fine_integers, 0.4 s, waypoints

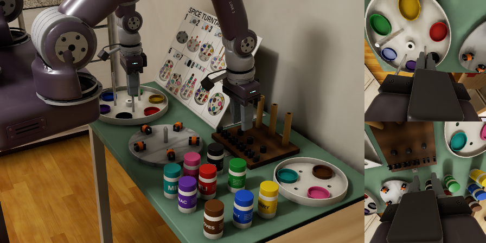R 484 -262 127, 11 -1 -99, -14 -99 0, 32. L 406 144 85, 0 0 -100, -30 -95 0, 8. Base. Camera -275 -1000 704, 53 69 -48, 79 -61 0
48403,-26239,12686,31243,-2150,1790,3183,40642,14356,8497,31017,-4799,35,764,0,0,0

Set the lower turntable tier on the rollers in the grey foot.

57788,-28387,14700,31183,-2149,2370,3183,39797,10998,12145,30841,-5904,34,0,9,4,1
